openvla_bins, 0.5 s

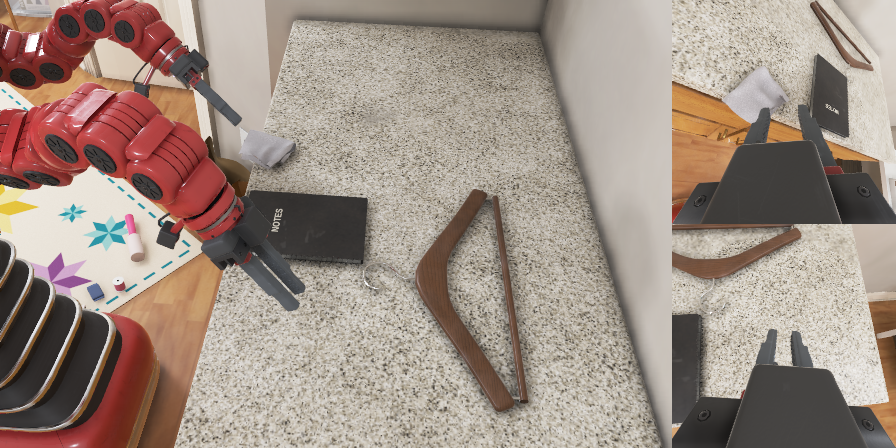R -57 90 806, 56 68 48, -25 68 -69, 17. L -188 -195 1154, 71 68 19, 17 10 -98, 35. Camera 757, 1 -71 -70

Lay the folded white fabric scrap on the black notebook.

128 128 128 128 128 128 55 105 133 141 75 102 89 224
